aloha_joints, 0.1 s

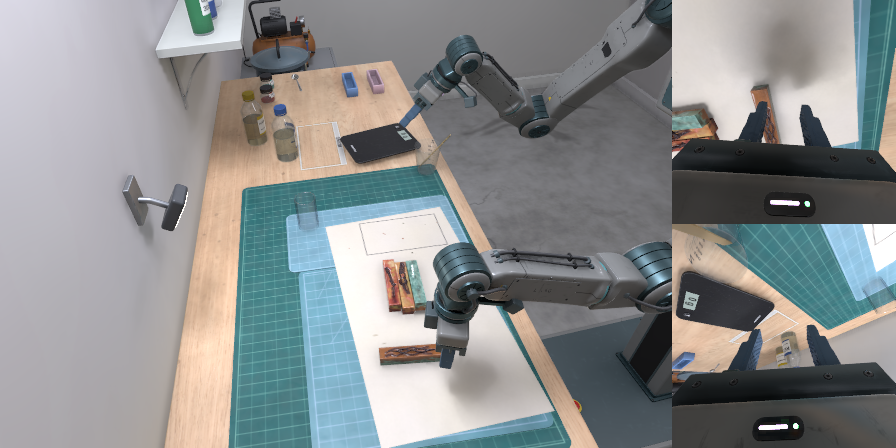R joints 21 27 116 10 -106 45, 594 -421 1102, 51 -28 -81, 63 77 13, 55. L joints 44 -5 65 -2 -108 -21, 723 188 979, 2 -2 -100, 40 92 -1, 40. Torso joints 868. Camera 960 630 1714, -10 -75 -66, -98 20 -7
[0.772, -0.080, 1.138, -0.035, -1.888, -0.370, 0.36, 0.374, 0.470, 2.032, 0.181, -1.843, 0.780, 0.50, 0.868]

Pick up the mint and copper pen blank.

[0.769, -0.121, 1.144, -0.051, -1.884, -0.565, 0.36, 0.538, 0.340, 1.883, 0.213, -1.921, 0.832, 0.50, 0.868]
